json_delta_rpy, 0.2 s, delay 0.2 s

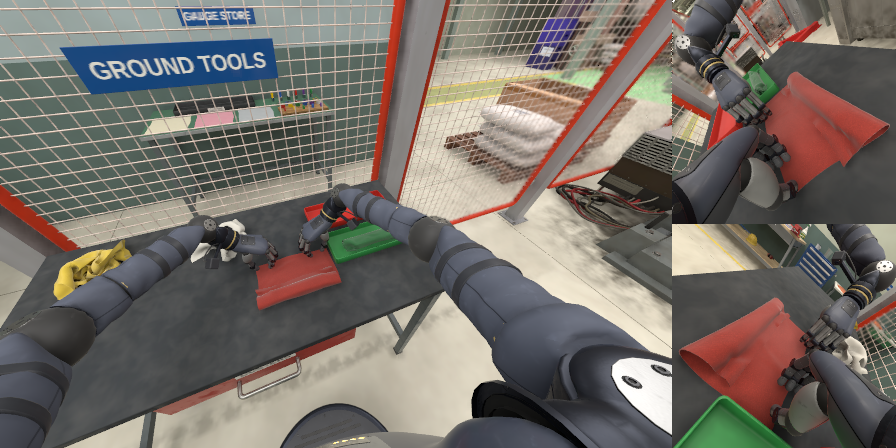R 611 -78 865, 0 1 -100, -21 98 1, 28, tips 15 25 124, 21 68 125, 4 68 125, -12 68 122, -28 70 109. L 595 100 865, 0 -2 -100, -4 100 -2, 27, tips 15 -26 124, 21 -68 125, 4 -68 125, -12 -68 122, -28 -70 109. Base. Head -15 45. Camera 128 -21 1479, 68 -18 -71, -26 -97 0

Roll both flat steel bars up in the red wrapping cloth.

{"right": {"position": {"x": 0.0, "y": 0.9, "z": 0.0}, "grip": 0.13, "thumb": {"thumb_x": 0.9, "thumb_y": 11.3, "thumb_z": -3.0}, "index": {"index_x": 0.0, "index_y": -5.3, "index_z": -2.0}, "middle": {"middle_x": 0.0, "middle_y": -3.8, "middle_z": -0.9}}, "left": {"grip": 0.24, "thumb": {"thumb_x": 0.1, "thumb_y": -3.5, "thumb_z": -0.6}, "index": {"index_x": -0.1, "index_y": 3.5, "index_z": -0.1}, "middle": {"middle_x": 0.0, "middle_y": 3.8, "middle_z": 0.1}, "ring": {"ring_x": 0.0, "ring_y": 5.2, "ring_z": -0.1}, "little": {"little_x": 0.0, "little_y": 4.2, "little_z": 0.0}}}
